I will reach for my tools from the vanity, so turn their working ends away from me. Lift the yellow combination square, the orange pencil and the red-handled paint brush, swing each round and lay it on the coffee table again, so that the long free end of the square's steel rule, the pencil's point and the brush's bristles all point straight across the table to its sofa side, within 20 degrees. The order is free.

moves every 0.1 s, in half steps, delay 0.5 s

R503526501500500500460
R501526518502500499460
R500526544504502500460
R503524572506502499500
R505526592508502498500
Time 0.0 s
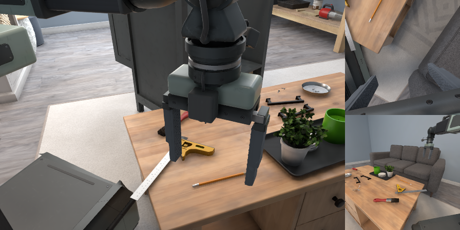C531 R511572331501600500588499453110e494508345

R505524604510502497469
R505524604509504495500
R505524604510504494500
R505526604511502496500
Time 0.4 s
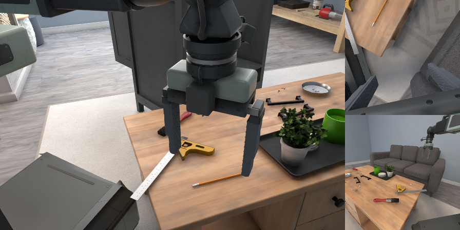C531 R511572339502600502588500452087e492508352

R507526603510502497500
R507524603510504497500
R507524603510504494500
R510524603510502494500
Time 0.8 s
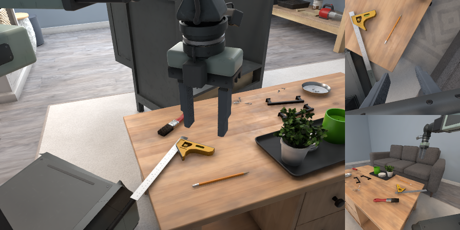C531 R512571362506599508587499450056e489508368

R515524605510502497500
R523524602510502497500
R526524600510504494500
R526524600510504494500
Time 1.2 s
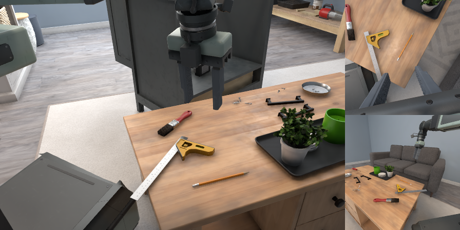C531 R513570385510598515586499448056e487508384

R522526601509502495500
R519526600509502495500
R516526602510502494500
R513526601510502494500
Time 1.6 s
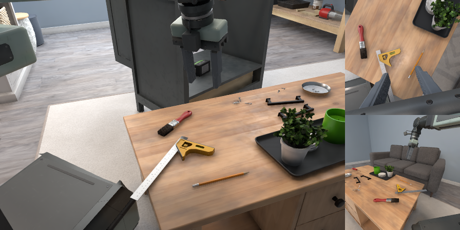C531 R517569408513597521584500446056e488508399

R510524603509502495500
R508524604509504495500
R502526603509504495500
R500526602510502494500
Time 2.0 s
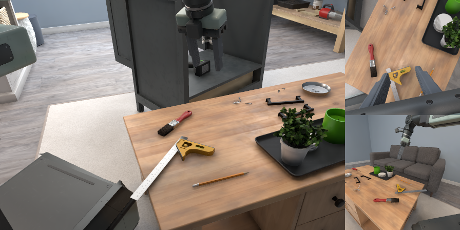C531 R520568430518595526583499445056e488508415

R497526602510502494500
R493526604510502494500
R491526603510502494500
R487524600510502494500
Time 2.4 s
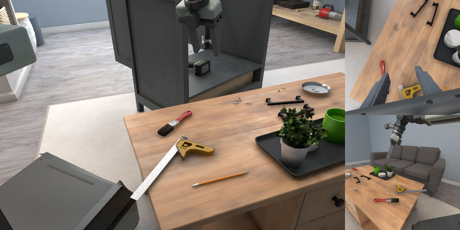C531 R521566453522593530582499442056e487508431

R487524589509502495500
R490526573507502496500
R492530546505502497500
R498534520
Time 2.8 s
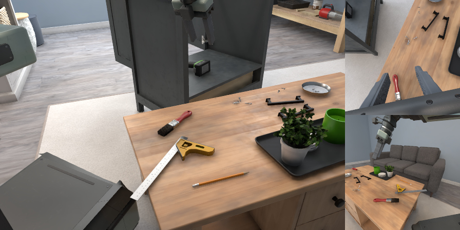C531 R519564476527590536581499441056e483508447

R502536503
hold
hold
R503540501
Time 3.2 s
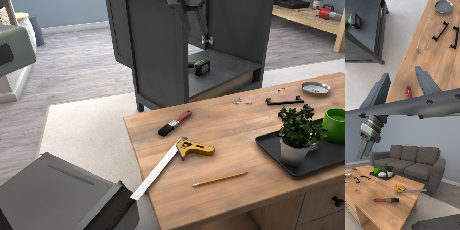C531 R516562492530587539579499439056e479508458

R503546501e464510475
R503554501e464518475
R503564501e464526475
R503572501e464536475
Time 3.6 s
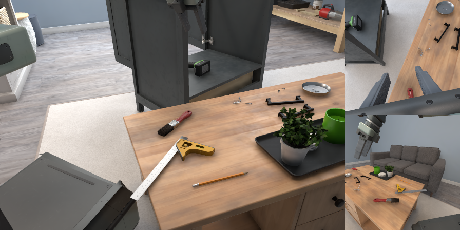C531 R516561492530587539580500439056e478508458

R503578501e465540476
R503586501e467542480
R503594501e471544482
R501592502e470542480
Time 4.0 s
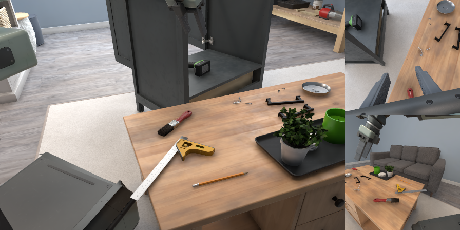C531 R516565492530587539580500439056e478512458

R500590500e466542478
R502590499e468544477
R503590501e469544479
R503588501e469542479
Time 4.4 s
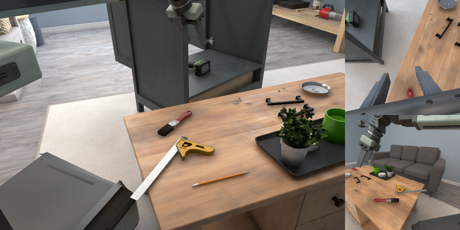C531 R516575492530587538580500439056e479521458

R501588502e468542477
R501588502e469542479
R503588501e469542479
R503588501e469542479
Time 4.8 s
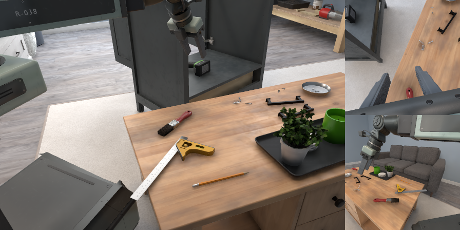C531 R516585492529588538580500439056e479531458

R503588501e470542480
R502588499e470542480
R502588499e470542480
R501590502e473544481
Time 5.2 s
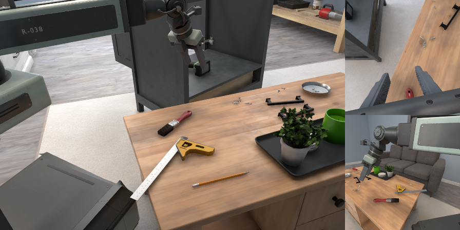C531 R516595492529588538580500439056e478541458

R501588502e473544481
R503588501e473542481
R503588501e473542481
R503590501e474544483
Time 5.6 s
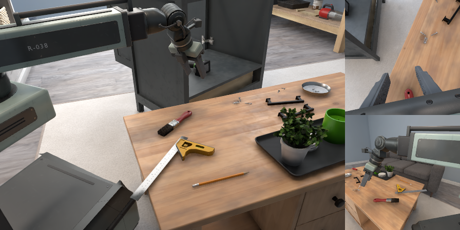C531 R516605492529588538580500439056e478551458

R500588500e473542481
R500590500e473544481
R503588501e474544483
R503584501e473544481
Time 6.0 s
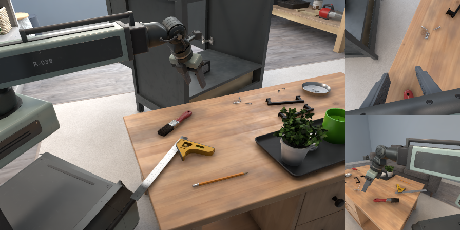C531 R516615492529588538580500439056e478561458

R501576502e470544476
R501566502e471532478
R503552501e473518481
R502542499e475504482
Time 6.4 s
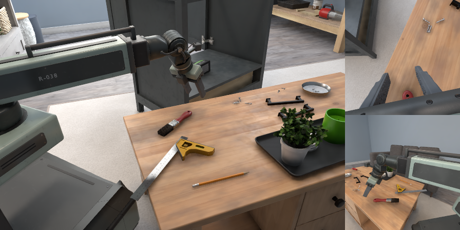C531 R516625492529588538580500439056e478571458

hold
hold
hold
R486550485491498508500
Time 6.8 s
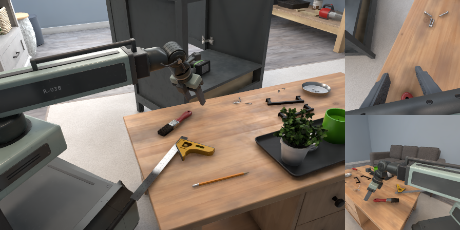C531 R516632492530587540580500439056e477578457

R469564467480494517500
R458568453473494521500
R455566443471498522500
R457560442471500522500
R463554445473500518500
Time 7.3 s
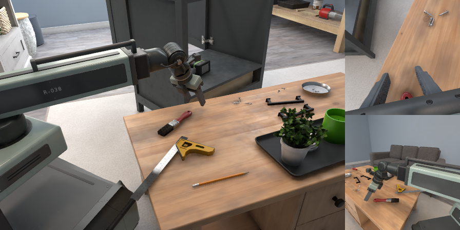C531 R516632492530587539580500440056e477578457

R474546460480500514500
R483542475487500510500
R493540488492500507500
R500538496497500502500
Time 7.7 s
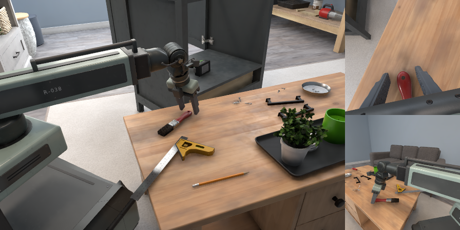C531 R506638481515597521581500442056e478578458

hold
R500538500500500500460
R501538502500500500460
R501538502500500500460
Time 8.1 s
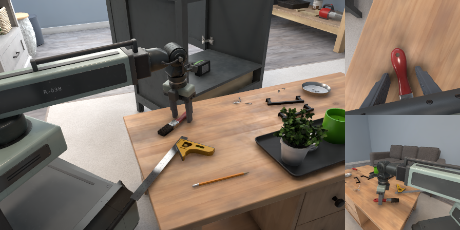C531 R501640473506599509582500442056e478578458

hold
R502538499500500500460
R502538499500500500490
R503538501500500500490
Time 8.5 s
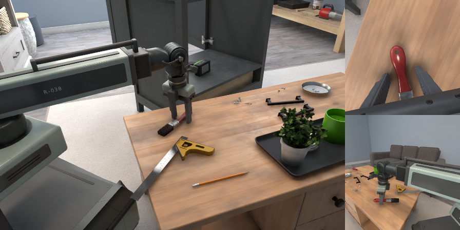C531 R501640473506599508582500442056e478578458

R501538502500500500490
hold
hold
hold
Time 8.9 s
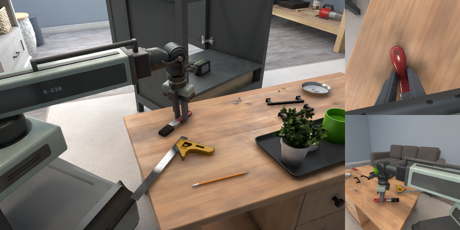C531 R501640473506599508582500442023e478578458

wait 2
R503532501
R503520501e478482483
R502502499e475468482
R502490499e475458482
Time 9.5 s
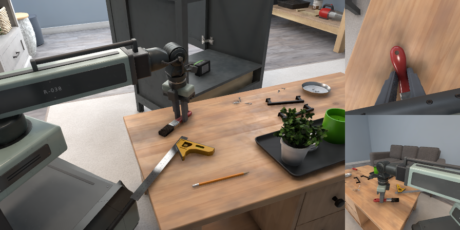C531 R501640473506599508582500442023e478578458

R501486502e475454482
R501490502e475456485
R502500499e476464484
R502520499
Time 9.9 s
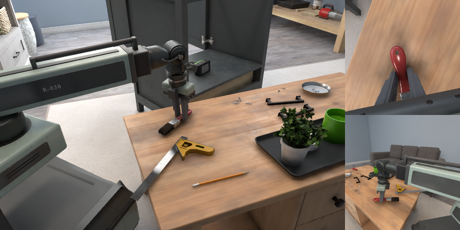C531 R501636473506599508582500442023e478574458

hold
hold
hold
hold
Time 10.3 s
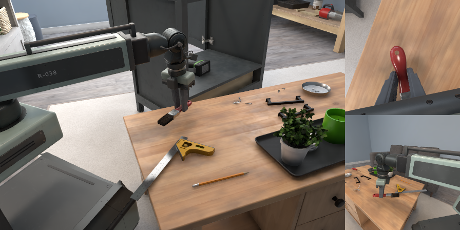C531 R501627473506599508582500442023e478565458

R505536501501490502500
R512536500501480502500
R515538498498474501500
R515538498498470501500
R518538499500468500500
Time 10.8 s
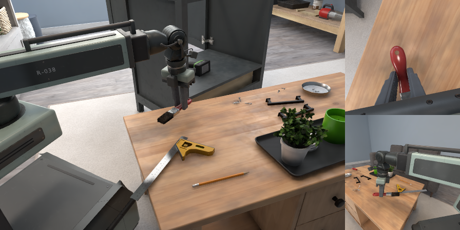C531 R501627473506599508582500442023e478565458

R518538499500466500500
R518538499500466500500
R518538499500468500500
R518538499500468500500
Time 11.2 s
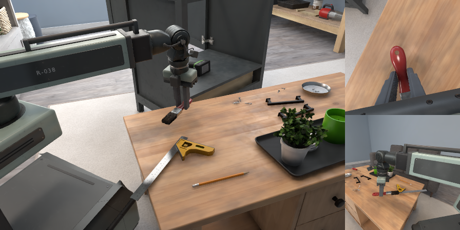C531 R503626472504600509590500456023e482564458

R518538499500466500500
R517538497500468500500
R517540497500468500500
R518540499500466500500
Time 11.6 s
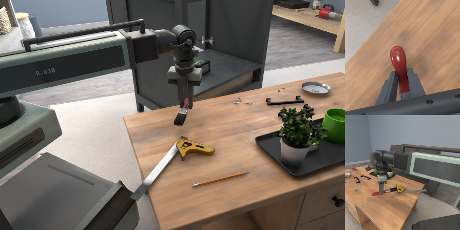C531 R507626472502599510598500480023e487564457

R518538499500468500500
R515538498500472500500
R513540499500478500500
R507540500500488500500
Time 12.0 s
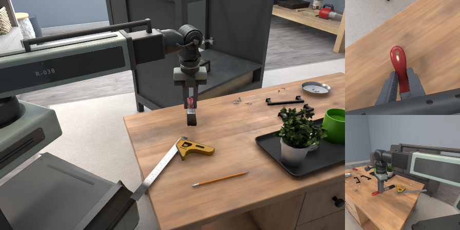C531 R510626472500599510600500505023e492564457

R503540501
hold
hold
R501546502
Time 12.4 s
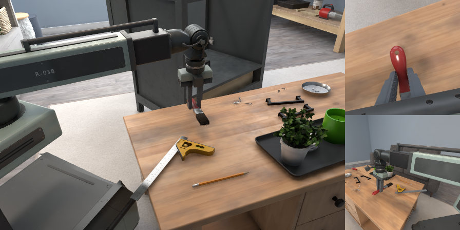C531 R513626471498599510596500528023e496564457

R503558501e475518485
R503574501e475532485
R502586499e475542485
R500592500e473544486
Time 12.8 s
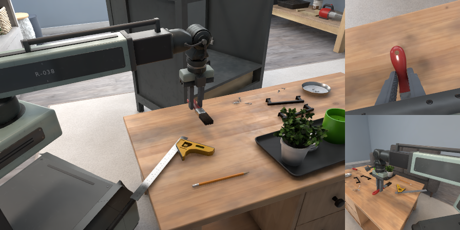C531 R514626471497599510595499532023e496564457

R500588500e475544485
R503578501e476538484
R503560501e478522485
hold
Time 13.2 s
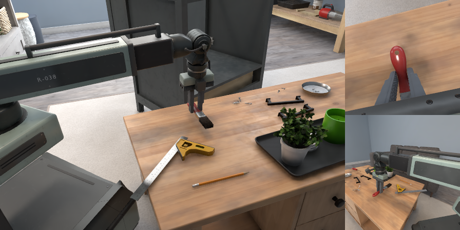C531 R514632471497599510595499531023e496571457

hold
hold
hold
R500540500500500500523
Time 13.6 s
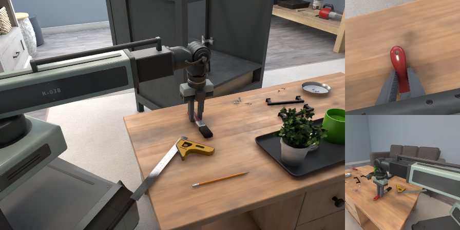C531 R514640471497599510595499531023e496579457

hold
R503540501
hold
hold
hold
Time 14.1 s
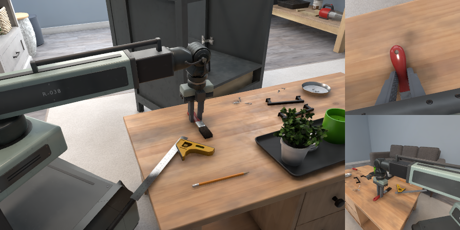C531 R514640471497599510595499531023e496578457

R500540500504500502500
R501538502510500506500
R501532502518500508500
R501526502529500511500
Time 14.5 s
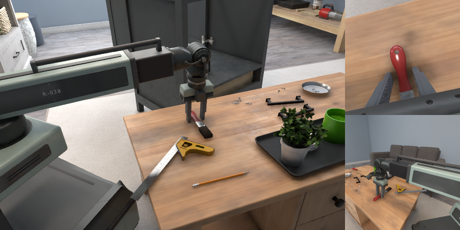C531 R514640471498599510595499531046e496578457

R500518500534500510500
R504512495535502512500
R508510486532508511500
R517514469526518508500
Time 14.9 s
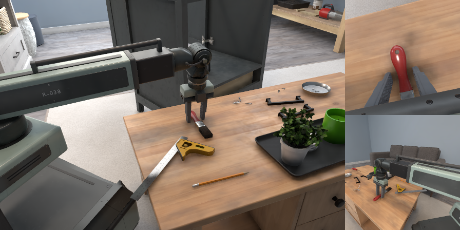C531 R514640471495599515595500532046e498578453

R522518455519528505500
R526524450511534503500
R527530447505536501500
R528532444503536501500
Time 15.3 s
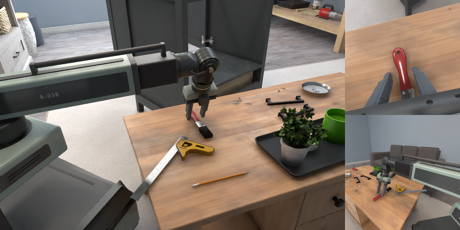C531 R514635471488591539595500530046e502579438

R527532443502536499488
R528532444502536499500
R528532444503536498500
R528532444503536498500
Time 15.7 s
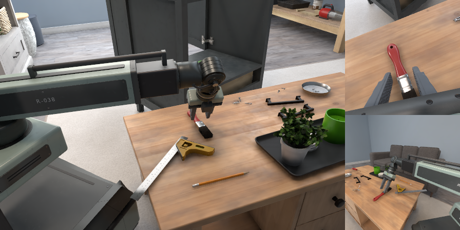C531 R519631461495585552600500509046e500579423

R528530444502536499500
R528530444502536499500
R528530444503536498500
R528530444503536498500
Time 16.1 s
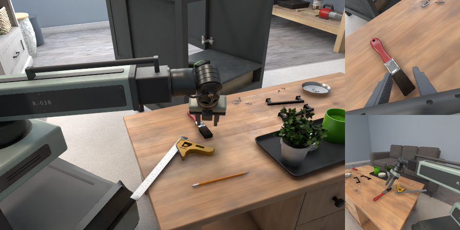C531 R525630448510584553598500481046e496578412

R528530444503536498500
R529528446501536497500
R528528444501536497500
R528526444502536496500
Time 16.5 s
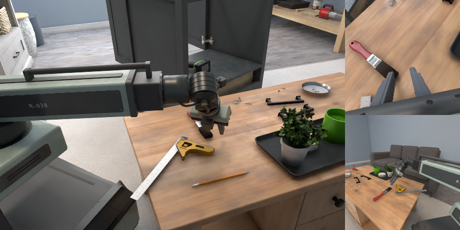C531 R530630435525583550589500455034e491578404

R528526444502536496500
R529526443501536497500
R529526443501536497500
R528526444501536497500
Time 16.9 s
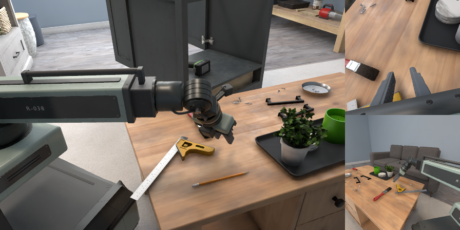C531 R536629423539581543574500432034e488579398

R525526448501534497500
R521526457501528497500
R515526470501520497500
R508528486499510498500
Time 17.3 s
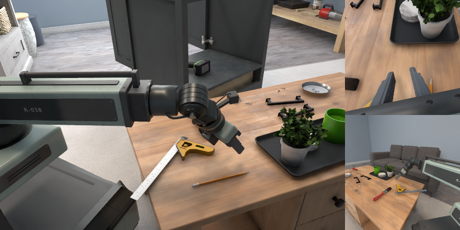C531 R542628410552580532552500415034e486579394

hold
hold
R501532502
R501542502e474512487
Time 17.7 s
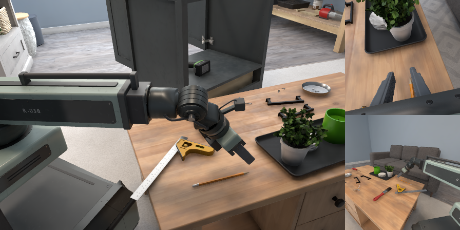C531 R547627400559578520531501405034e486579392

R501554502e474524487
R501556502e474526487
R503544501e476514486
hold
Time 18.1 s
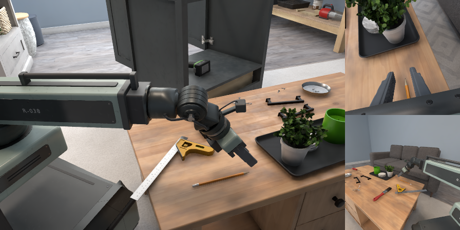C531 R547627399560578518529500404034e486579392

hold
hold
R483546494497502511500
R462560487493502520500
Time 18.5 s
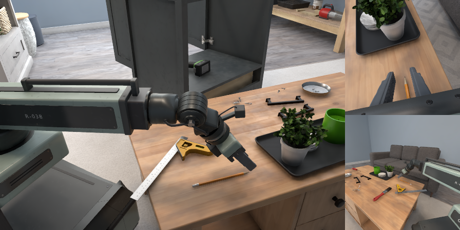C531 R547631399560578518529500404034e486583392

R455564487494502525500
R456562489494502525500
R466554490495500519500
R480544493495500512500
R492538498499500505500
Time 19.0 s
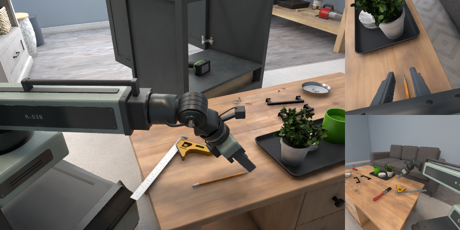C531 R545633398556581516528500404034e486583392

hold
hold
R502530499498500501466
hold
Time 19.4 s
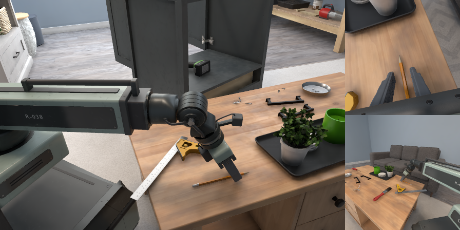C531 R536639395543589512528500404034e486583392

hold
hold
hold
hold
